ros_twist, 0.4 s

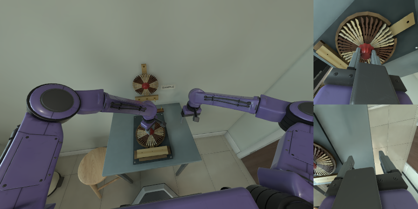R 491 -263 892, 0 0 -100, 1 -100 0, 77. L 471 -13 854, 0 0 -100, 70 -71 0, 32. Base. Camera 130 -11 1461, 67 -9 -73, -13 -99 0

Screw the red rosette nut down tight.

right_twist: {linear: {x: 0.000, y: 0.000, z: 0.000}, angular: {x: 0.00, y: 0.00, z: 0.00}}
right_gripper: {position: 0.077}
left_twist: {linear: {x: 0.003, y: -0.001, z: 0.004}, angular: {x: 0.02, y: 0.00, z: 0.39}}
left_gripper: {position: 0.000}
cmd_vel: {linear: {x: 0.000, y: 0.000}, angular: {z: 0.000}}
